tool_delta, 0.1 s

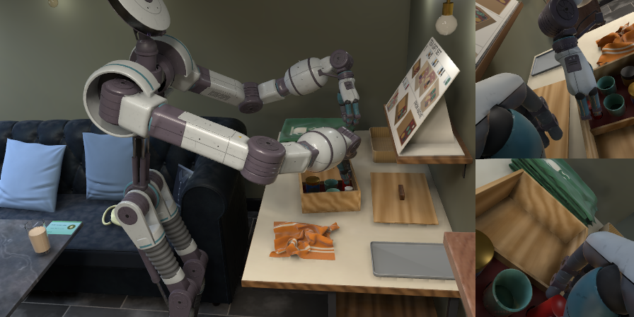R 345 946 1678, 16 99 2, 10 -3 99, 22, tips 21 37 153, 31 81 155, 6 79 154. L 387 771 1854, 0 100 0, -20 0 98, 30, tips 21 -33 153, 30 -83 155, 6 -83 155. Base. Camera 1025, -4 44 90, 100 9 0

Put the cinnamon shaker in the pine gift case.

R502500509500500500485t502514496i499489497m500497499 L500500500500500500501t500500500i500500500m500501500
